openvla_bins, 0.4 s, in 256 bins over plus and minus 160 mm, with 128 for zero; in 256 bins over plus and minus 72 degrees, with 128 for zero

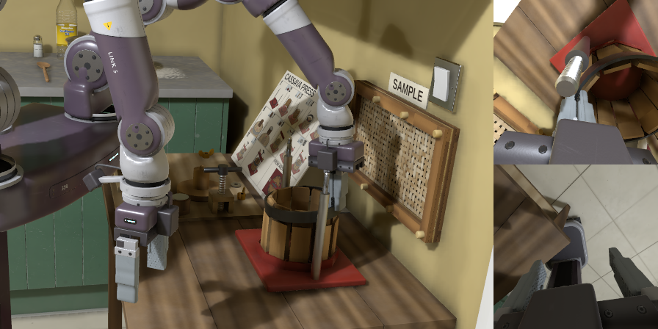R -152 163 971, -7 94 33, -26 30 -92, 94. L 172 73 1279, 4 95 30, -82 -14 55, 6. Base. Camera 624, 7 -94 -33

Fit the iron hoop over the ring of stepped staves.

128 128 128 128 128 128 255 129 129 128 128 128 128 48 128 128 128
